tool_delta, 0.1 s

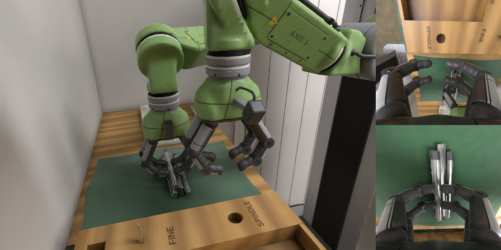R -52 302 444, 1 100 1, 98 -1 21, 6, tips 18 -12 130, 18 10 130, -18 11 130, -18 -11 130. L 51 222 334, 0 100 1, -98 0 -22, 22, tips 18 19 131, 18 -19 130, -18 -19 130, -18 19 130. Base. Camera 314, -2 40 92, 100 5 0

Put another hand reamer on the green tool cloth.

R500499502501499500494t500504498i500494497m500494497r500507497 L500500500500500500501t500500500i500499500m500499500r500501500 B500500500
